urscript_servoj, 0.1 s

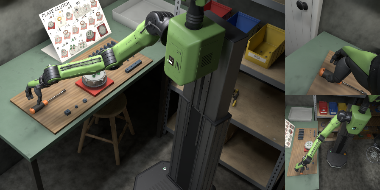R joints 21 33 68 -68 74, 550 -517 942, 20 5 -98, 23 -97 0, 44, tips 15 17 124, 24 76 125, 6 76 125, -10 40 66. Torso joints 858. Base. Camera 996 891 2317, -45 -57 -69, -80 60 4
servoj([0.3585, 0.5791, 1.1928, -1.1896, 1.2961])
rq_move(138)
set_thumb([0.015, 0.017, 0.124])
set_index([0.024, 0.076, 0.125])
set_middle([0.006, 0.076, 0.125])
set_ring([-0.010, 0.040, 0.066])
set_torso([0.858])
set_base([0.000, 0.000, 0.0000])

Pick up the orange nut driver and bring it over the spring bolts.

servoj([0.3540, 0.5772, 1.1860, -1.1744, 1.3020])
rq_move(137)
set_thumb([0.015, 0.016, 0.124])
set_index([0.024, 0.077, 0.125])
set_middle([0.006, 0.075, 0.125])
set_base([0.000, 0.000, -0.0005])
